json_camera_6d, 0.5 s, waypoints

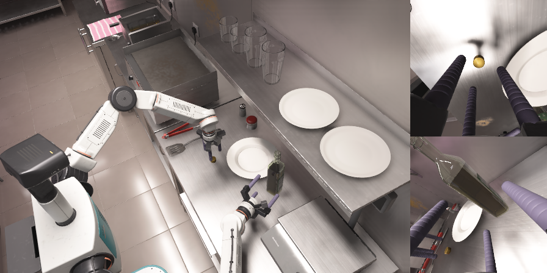R 259 233 1490, 61 -52 60, 79 40 -46, 116. L 35 81 1715, 10 66 75, 92 -34 18, 70. Camera 1406, -10 -66 -74
{"right": {"position": [0.259, 0.233, 1.490], "rotation": [0.003, -0.758, -0.652, 0.793, 0.399, -0.460], "gripper": 0.116}, "left": {"position": [0.035, 0.081, 1.715], "rotation": [-0.369, -0.674, 0.641, 0.924, -0.339, 0.176], "gripper": 0.070}}

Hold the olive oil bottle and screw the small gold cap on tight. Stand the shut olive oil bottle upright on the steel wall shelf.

{"right": {"position": [0.303, 0.186, 1.541], "rotation": [0.015, -0.754, -0.657, 0.748, 0.444, -0.493], "gripper": 0.116}, "left": {"position": [0.040, 0.108, 1.750], "rotation": [-0.369, -0.667, 0.648, 0.923, -0.344, 0.172], "gripper": 0.053}}
